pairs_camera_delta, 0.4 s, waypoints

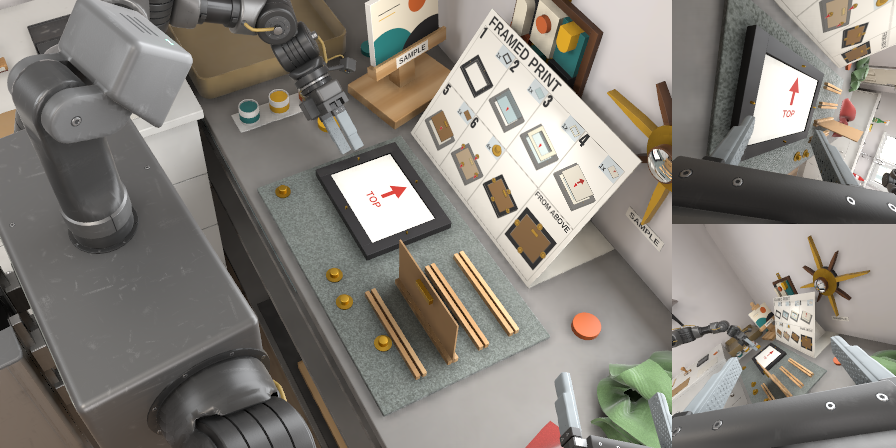R 316 197 887, 4 -70 71, 96 23 17, 110. L 26 -150 1468, 49 86 14, 28 0 -96, 70. Base. Camera 1165, 0 -60 -80

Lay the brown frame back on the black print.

R: position x=+0 y=+0 z=+0 | L: position x=+4 y=+7 z=-11 rotation rx=+2.0 ry=+4.9 rz=+0.7 grip=-37 | base forward=+0 left=+0 turn_left=+0.0
